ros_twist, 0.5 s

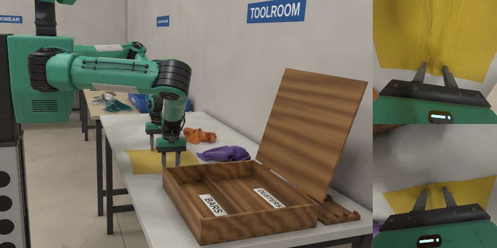R 502 -140 864, 1 0 -100, -100 2 -1, 41. L 502 115 864, 0 -1 -100, -100 3 0, 42. Base. Camera 175 -1433 1378, 28 93 -24, 96 -28 4

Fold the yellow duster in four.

right_twist: {linear: {x: -0.001, y: 0.002, z: 0.000}, angular: {x: 0.00, y: 0.01, z: 0.00}}
right_gripper: {position: 0.036}
left_twist: {linear: {x: 0.000, y: 0.000, z: 0.000}, angular: {x: 0.00, y: 0.00, z: 0.00}}
left_gripper: {position: 0.036}
cmd_vel: {linear: {x: 0.000, y: 0.000}, angular: {z: 0.000}}
